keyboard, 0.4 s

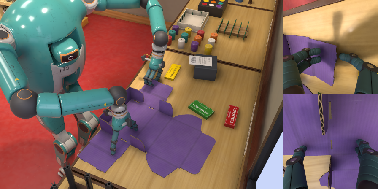R -80 916 719, 5 100 -3, 54 0 84, 126, tips 0 -74 146, 12 74 147, -12 74 146. L 49 924 1071, -14 97 -21, 53 26 81, 42, tips 0 29 130, 12 -30 131, -12 -30 131. Base. Camera 933, 0 68 73, 100 1 0

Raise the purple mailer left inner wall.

L> a11 r10 s18 k4 j2 z3 thumb 0 1 0
